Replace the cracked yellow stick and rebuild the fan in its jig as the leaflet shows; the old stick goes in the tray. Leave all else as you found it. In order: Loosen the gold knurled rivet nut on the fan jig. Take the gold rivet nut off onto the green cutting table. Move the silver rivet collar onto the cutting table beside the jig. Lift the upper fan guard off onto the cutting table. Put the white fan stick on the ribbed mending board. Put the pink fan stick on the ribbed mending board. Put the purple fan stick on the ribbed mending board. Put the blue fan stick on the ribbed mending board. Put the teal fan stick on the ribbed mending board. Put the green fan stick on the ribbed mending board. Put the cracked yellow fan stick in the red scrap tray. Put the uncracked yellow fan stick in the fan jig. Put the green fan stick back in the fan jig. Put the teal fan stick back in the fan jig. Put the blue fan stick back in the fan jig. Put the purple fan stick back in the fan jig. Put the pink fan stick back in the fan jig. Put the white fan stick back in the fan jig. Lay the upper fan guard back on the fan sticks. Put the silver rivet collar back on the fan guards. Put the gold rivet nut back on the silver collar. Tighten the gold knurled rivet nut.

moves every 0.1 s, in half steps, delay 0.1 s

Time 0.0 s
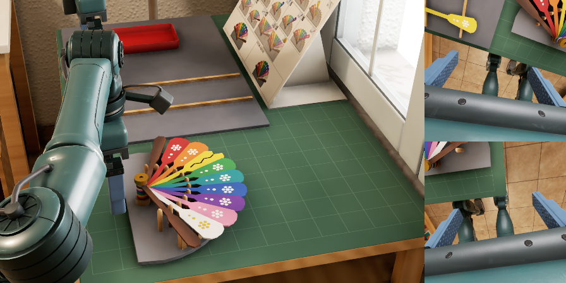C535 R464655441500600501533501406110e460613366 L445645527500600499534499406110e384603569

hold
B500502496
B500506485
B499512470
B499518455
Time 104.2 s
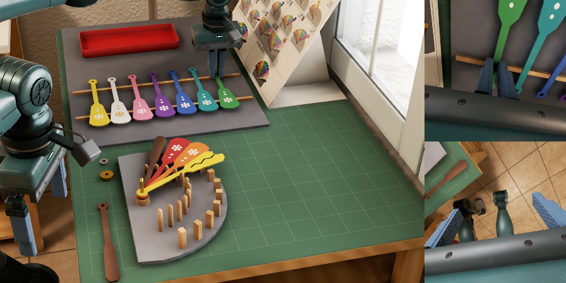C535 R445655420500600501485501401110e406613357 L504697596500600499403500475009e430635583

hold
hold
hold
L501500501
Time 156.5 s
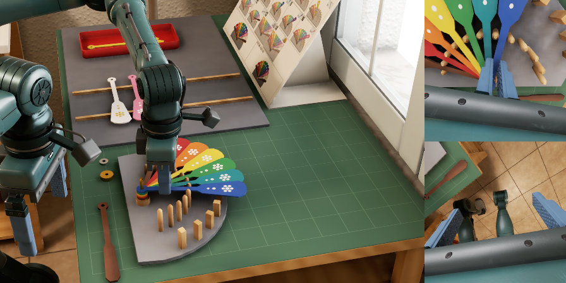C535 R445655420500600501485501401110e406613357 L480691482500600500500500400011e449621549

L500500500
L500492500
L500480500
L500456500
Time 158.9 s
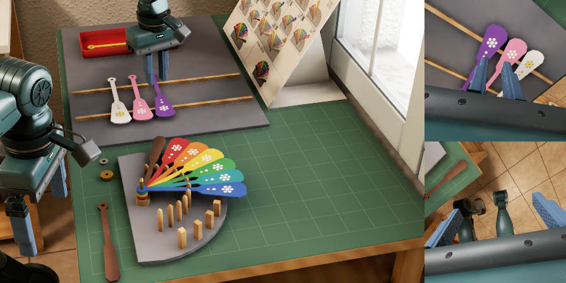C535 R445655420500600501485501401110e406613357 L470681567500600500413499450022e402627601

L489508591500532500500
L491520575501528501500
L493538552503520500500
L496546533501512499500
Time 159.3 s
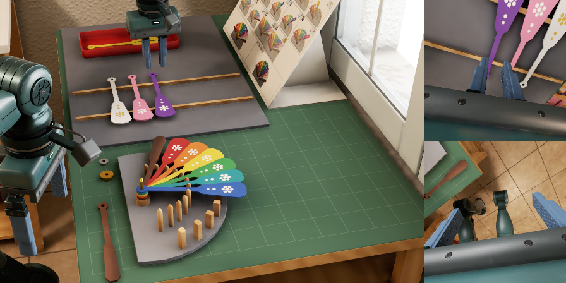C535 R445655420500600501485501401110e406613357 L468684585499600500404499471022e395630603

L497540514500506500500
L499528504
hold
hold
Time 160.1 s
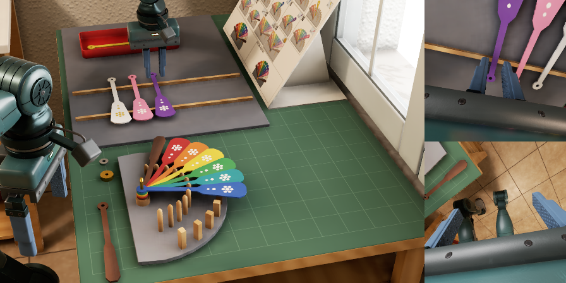C535 R445655420500600501485501401110e406613357 L468693587500600500403500475022e395631604

L500528500500498500500
L499522499
L500512500
hold
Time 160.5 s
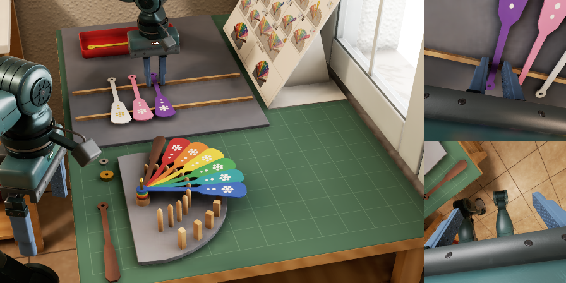C535 R445655420500600501485501401110e406613357 L468697587500600500403500474022e395631603

L500502500
L500502500500500500478
hold
hold
hold
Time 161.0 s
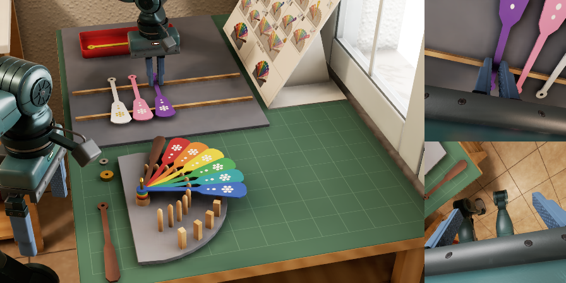C535 R445655420500600501485501401110e406613357 L468697587500600500403500474010e395631603

hold
hold
L500500500
L500488500
L501470499
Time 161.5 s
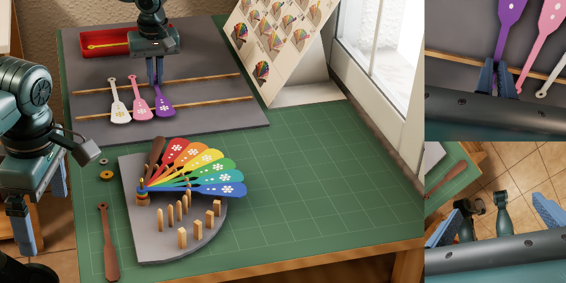C535 R445655420500600501485501401110e406613357 L468696587500600500403500474009e395631604

L503450486500496500500
L504442470500492500500
L507454448500484503500
L509472425499478504500
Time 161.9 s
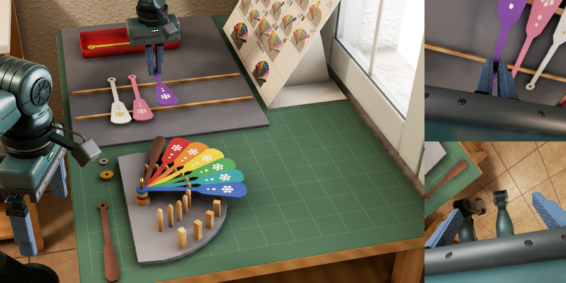C535 R445655420500600501485501401110e406613357 L469686581499600500405499467009e397630603

L511484407499474504500e545482483
L512486397497470503500e552478478
L514488392496470504500e556476474
L511490392496470504500
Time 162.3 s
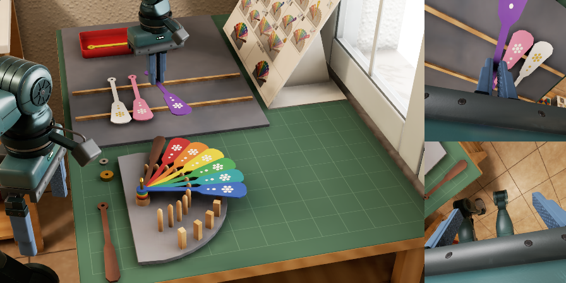C535 R445655420500600501485501401110e406613357 L471682559496600498414496448009e409625598

L511488395496470504500
L512488394496468504500
L512488394497468503500
L511488392496470501500
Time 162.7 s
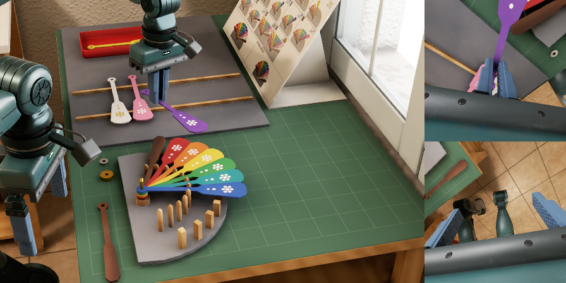C535 R445655420500600501485501401110e406613357 L474680536494600495429492430009e422622590

L511488395494470503500e553482452
L514488395494470503500e555476442
L514488395496470501500
L511488395496470501500
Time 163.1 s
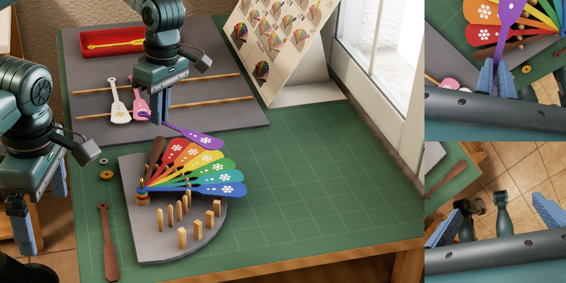C535 R445656420500600501485501401110e406613357 L476677512493599490447488416009e434618577

L512486397494468500500
L514488395494470500500
L511492404496474501500e534486435
L509498417496476501500
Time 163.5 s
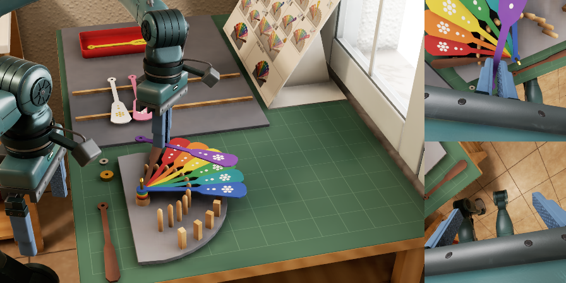C535 R445655420500600501485501401110e406613357 L478675490494599486467485407009e443615562

L508516441496482499500
L504538462497488500500
L503542480497494500500
L500534492
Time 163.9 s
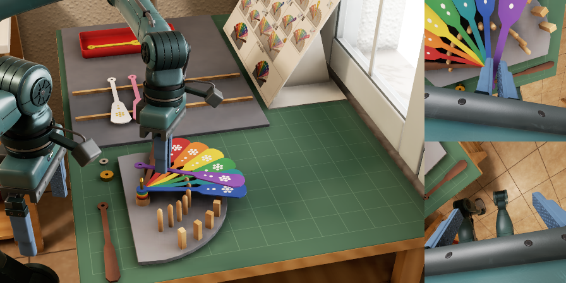C535 R445655420500600501485501401110e406613357 L480681480495598483477483404009e447618555

L500518500
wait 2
L500500500
hold
L500506500
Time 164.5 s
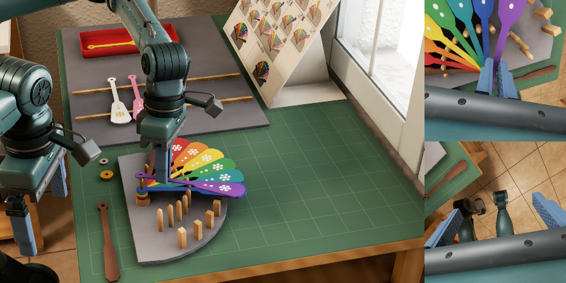C535 R445655420500600501485501401110e406613357 L480683480496598483477482404009e447619555

L501510501
L501512501
L501512501
L501514501
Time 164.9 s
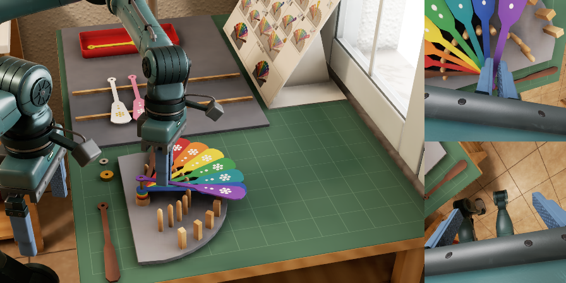C535 R445655420500600501485501401110e406613357 L480685480496598483477482404009e447621555

L501514501504500499500
L500512500508500497500
L500510500516500496500e506486477
L500510500518500496500e508482466
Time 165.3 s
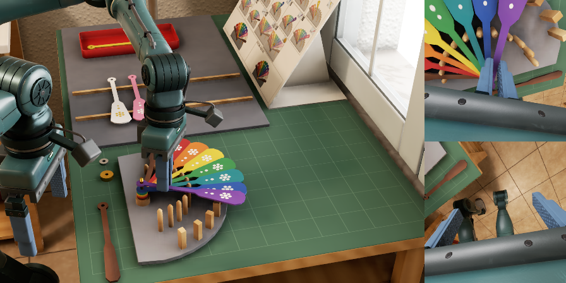C535 R445655420500600501485501401110e406613357 L480688480497599487477487404009e448621554

L500510500518502496500
L500510500514502497500
L500508500508500497500
hold
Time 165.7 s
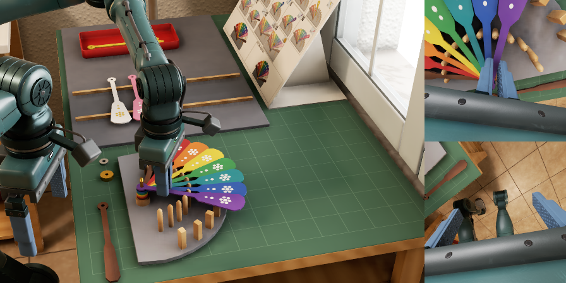C535 R445655420500600501485501401110e406613357 L480690480500600500476500403009e450618547

hold
hold
L500500500500500500513
hold
hold
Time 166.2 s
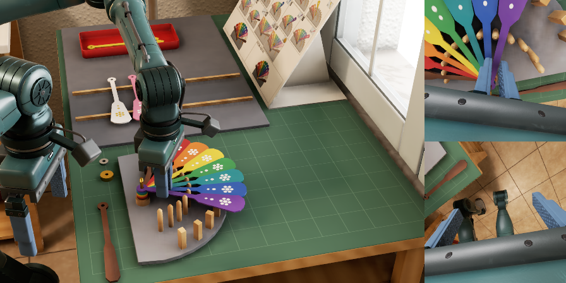C535 R445655420500600501485501401110e406613357 L480690480500600500476500403017e450618547

hold
L500492500
L500478500
L499456501
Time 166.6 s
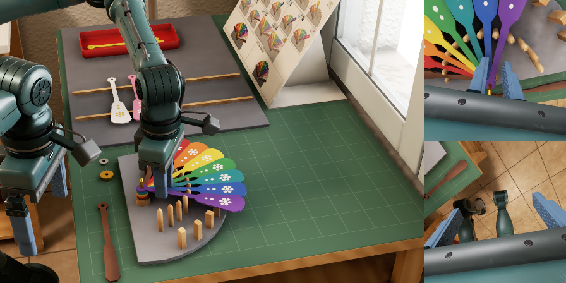C535 R445655420500600501485501401110e406613357 L480688480500600500476500403022e449617547

L499430504
L496428518500506500500
L492450540501512501500
L485478564501518501500e476486558
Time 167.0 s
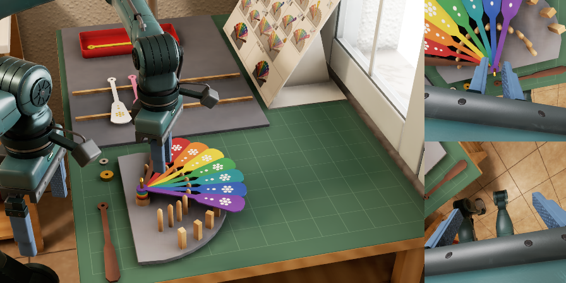C535 R445655420500600501485501401110e406613357 L479675484500600500472500404022e447612552

L481498588500526500500e467496579
L477506601500530500500
L475510605501532501500
L475510605500532503500
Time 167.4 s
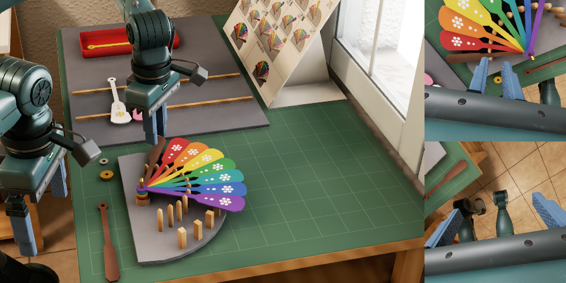C535 R445655420500600501485501401110e406613357 L474675505501600500452500412022e438613571

L475510605500530503500
L474508606501530501500e433518577
L475508605500532500500e428520570
L475508605500532500500e425526564
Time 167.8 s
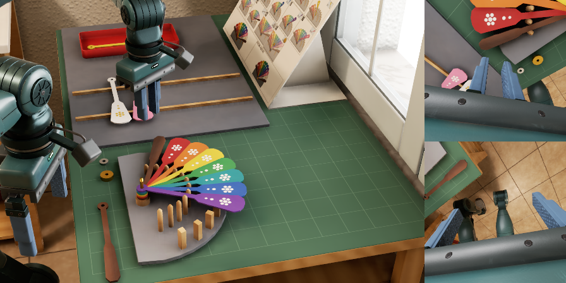C535 R445655420500600501485501401110e406613357 L469677529500600499432500426022e423618589

L477510606501532501500e424528557
L478510605501530501500e421526549
L477508603501530501500
L475508605501532501500
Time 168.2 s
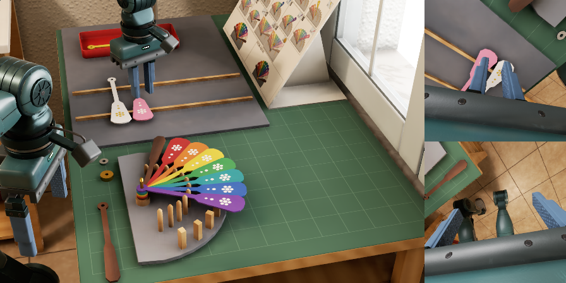C535 R445656420500600501485501401110e406613357 L463680552500600499417499444022e405625600

L475508605501532501500
L477510603500532500500
L478510599501530499500
L479520586503526500500
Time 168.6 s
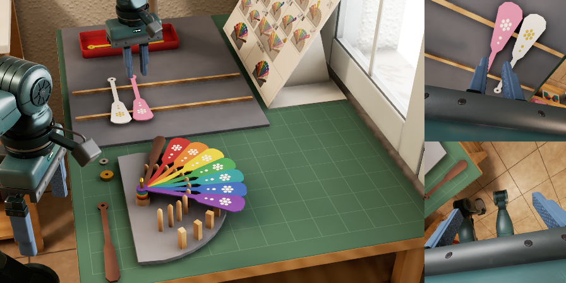C535 R445655420500600501485501401110e406613357 L458682575500600499406500466022e389632605

L486536562501518501500
L493546538501512501500
L494542517
L499528504
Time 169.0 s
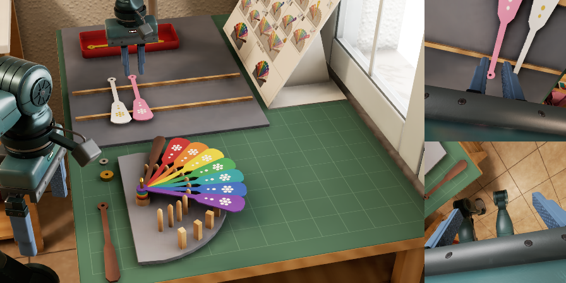C535 R445655420500600501485501401110e406613357 L456689584499600500403499475022e384634606

hold
hold
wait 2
L500500500
L500508500
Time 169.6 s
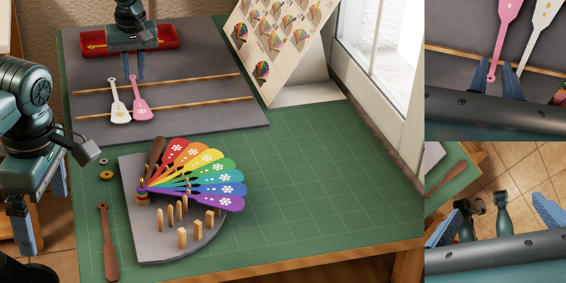C535 R445655420500600501485501401110e406613357 L456692584500600500403500475022e384634606

L500520500
L500526500
L499524499
L499516499
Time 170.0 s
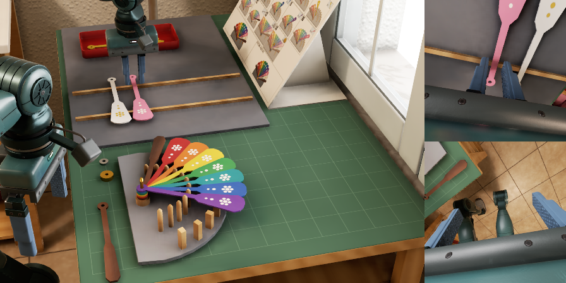C535 R445655420500600501485501401110e406613357 L456696584500600500403500475022e384634606

L500508500
hold
L500502500500500500478
hold
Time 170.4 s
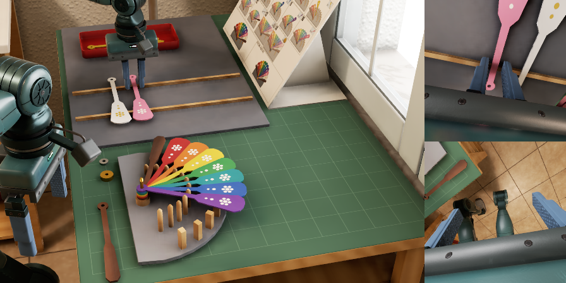C535 R445655420500600501485501401110e406613357 L456697584500600500403500475021e385634606

hold
hold
hold
hold
L500500500
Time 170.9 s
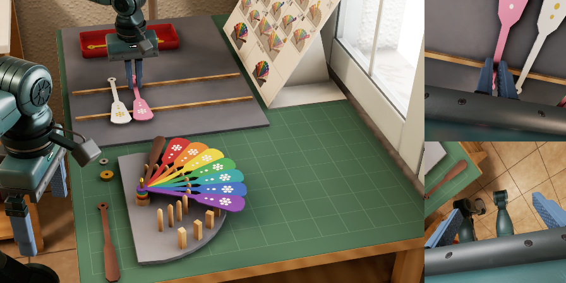C535 R445655420500600501485501401110e406613357 L456697584500600500403500475009e385634606

L500488500
L501470499
L504450487500496500500
L507442470499492501500
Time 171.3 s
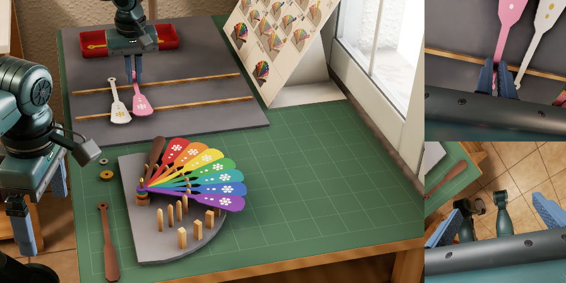C535 R445655420500600501485501401110e406613357 L456693584500600500403500474009e384634606

L514454443499488501500
L518474422499484504500
L519484407499480504500
L521486397499476504500e569468478
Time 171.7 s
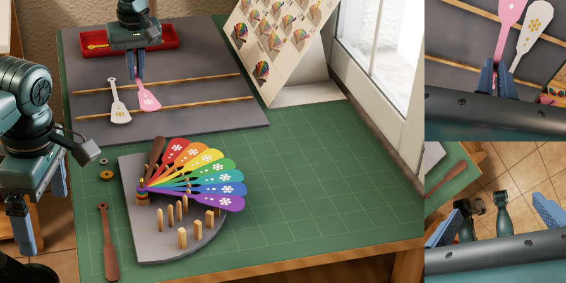C535 R445655420500600501485501401110e406613357 L460684567497600499407497462009e395630604

L522488398496476504500e575464473
L523488397496476504500e573462468
L522488395497476503500e575468461
L523486394497476503500
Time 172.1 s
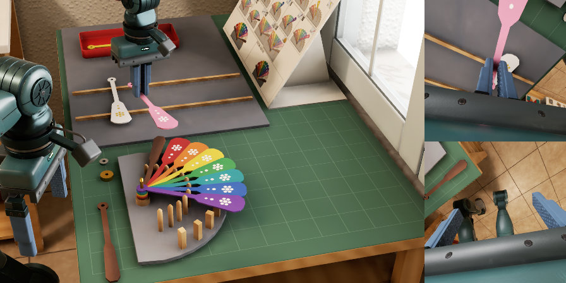C535 R445655420500600501485501401110e406613357 L464681544495600497416494446009e412622596

L523488397496476504500
L523488397494476503500
L522488398496478501500
L522488395496478501500e562476435
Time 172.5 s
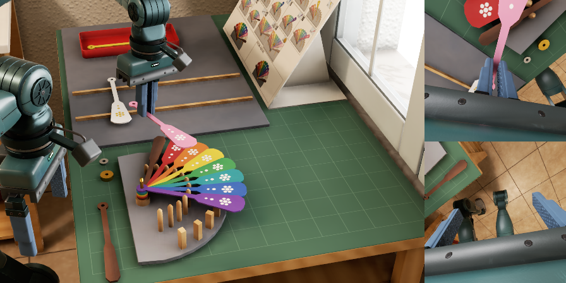C535 R445655420500600501485501401110e406613357 L469678521492599493427490432009e428617584

L523488397496476504500
L523488397494476503500
L523490397496476501500
L522490398496478501500
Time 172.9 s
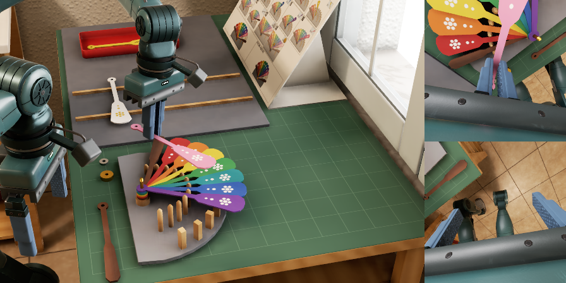C535 R445655420500600501485501401110e406613357 L474676498491599489441486421009e440614568

L519490407496480501500e535490428
L517498421496482501500e527492436
L515518439496486499500e521504450
L510538459497490500500
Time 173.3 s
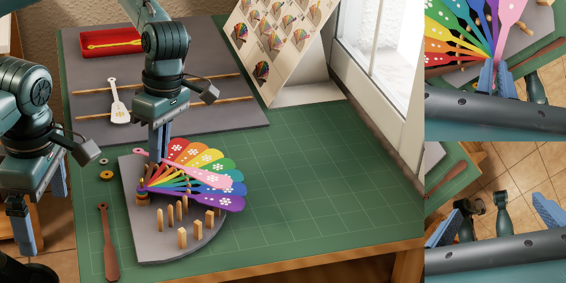C535 R445655420500600501485501401110e406613357 L478676480492599486452483414009e446613554

L504540479
L501532493
L500520497
hold
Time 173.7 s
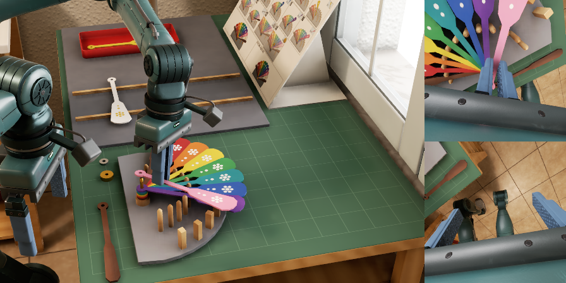C535 R445655420500600501485501401110e406613357 L479683477492598485454483413009e448617551

hold
hold
L501504501
L504510501
L503514500
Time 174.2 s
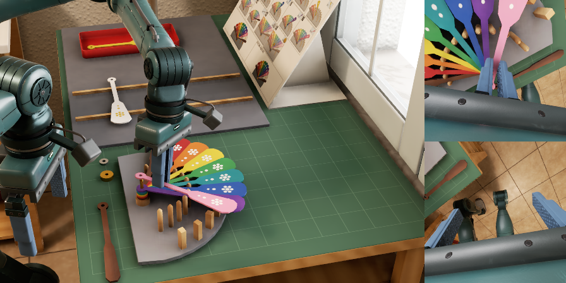C535 R445655420500600501485501401110e406613357 L479684477492598485454483413009e448617551

L500512500
L500512503
L500512503501500499500
L500512500507500496500
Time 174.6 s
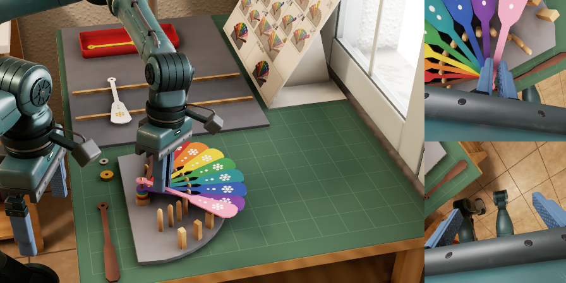C535 R445655420500600501485501401110e406613357 L479687477492599485454483413009e449619551

L500510500514500491500
L500508500518500490500
L500508500517500491500
L500508500513500493500
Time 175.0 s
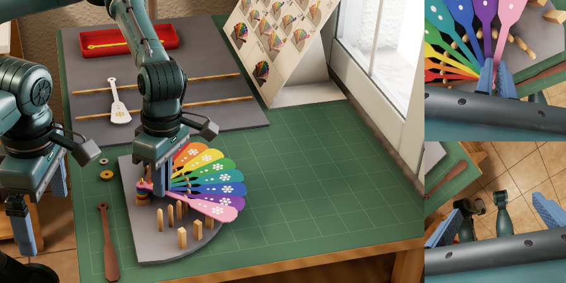C535 R445655420500600501485501401110e406613357 L479689477498600496454496411009e450617546

L500506500507500496500e501488484
L500504500e500490492
Le500496497
hold
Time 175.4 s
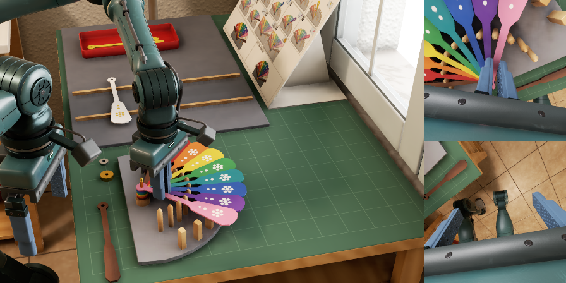C535 R445655420500600501485501401110e406613357 L479690477500600500454500411009e450615544

hold
L500500500500500500513
hold
hold
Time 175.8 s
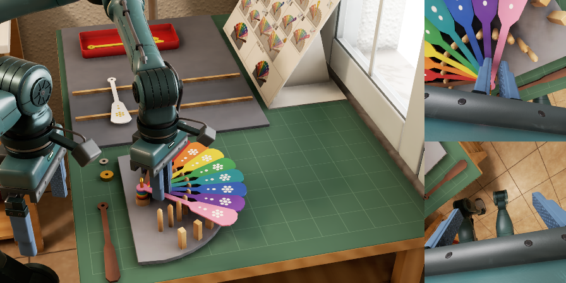C535 R445655420500600501485501401110e406613357 L479690477500600500454500411022e450615544

hold
L500498500
L500484500
L500466500
L499444504
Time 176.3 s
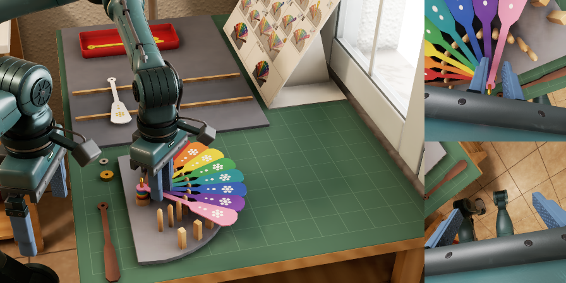C535 R445655420500600501485501401110e406613357 L479687477500600500454500411022e449613544

L496430513500504500500
L489444534500508500500
L482468555501512501500
L474490578501518501500
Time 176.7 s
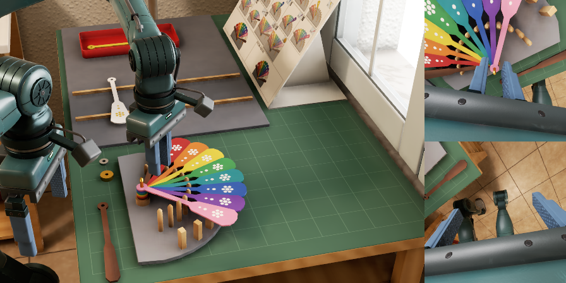C535 R445655420500600501485501401110e406613357 L478676481500600499451500413022e447609549

L468502595500522500500e461500591
L464508605500524500500e451508598
L464510605501524501500e447514591
L465510603501524501500e441518585
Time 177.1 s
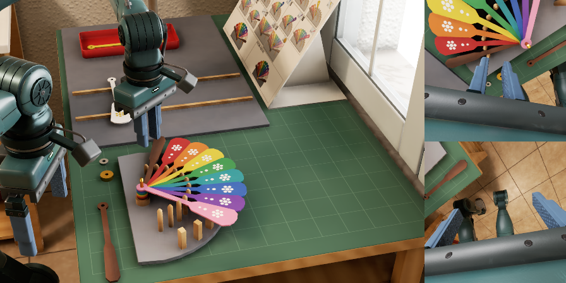C535 R445655420500600501485501401110e406613357 L470675503501600499436500423022e436610573

L465510603500524503500e433522585
L465508601500524503500
L464510602501524501500
L465508603501524499500
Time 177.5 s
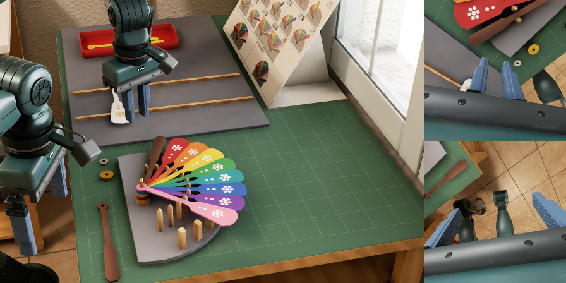C535 R445655420500600501485501401110e406613357 L463678526500600499423499436022e419617591

L465508603501524501500
L465508603501524501500
L465510603501524501500
L467508602501522501500
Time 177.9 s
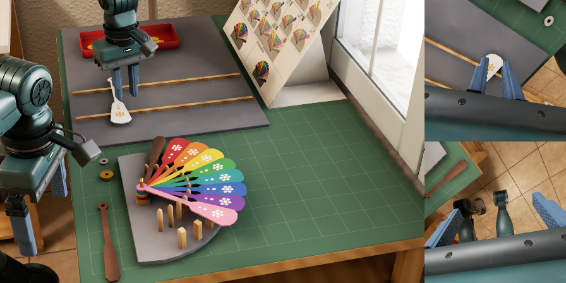C535 R445655420500600501485501401110e406613357 L455680549500600499413500451022e398627603

L467508602501522501500
L467510602500524500500
L469514596500522500500e425544505
L475528577501518501500e443538500
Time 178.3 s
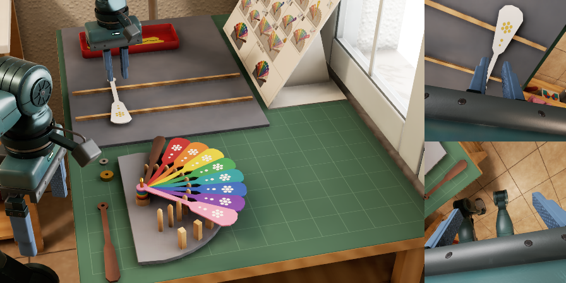C535 R445655420500600501485501401110e406613357 L447682571500600499405500467022e379637606

L483542554503512500500
L492544528503506500500
L496538513
L500520503
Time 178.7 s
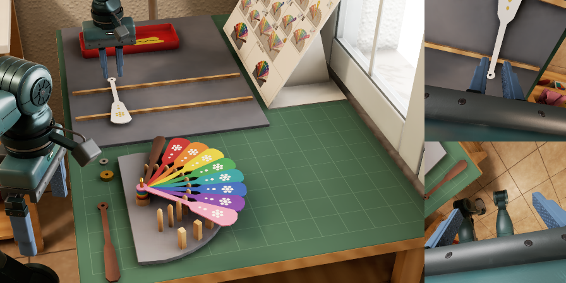C535 R445655420500600501485501401110e406613357 L444690581500600500403500475022e373640606

L500506500500500500500
hold
L500500500
L500502500
L500514500
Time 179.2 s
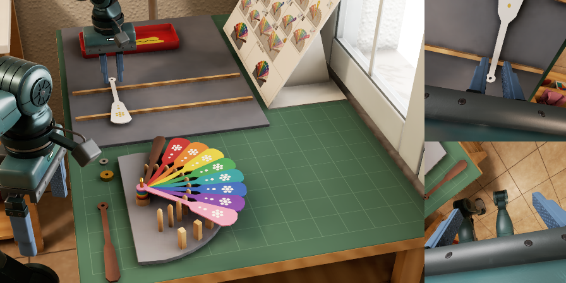C535 R445655420500600501485501401110e406613357 L444692581500600500403500475022e373640606

L500526500
L500526500
L500520500
L499512499500498500500
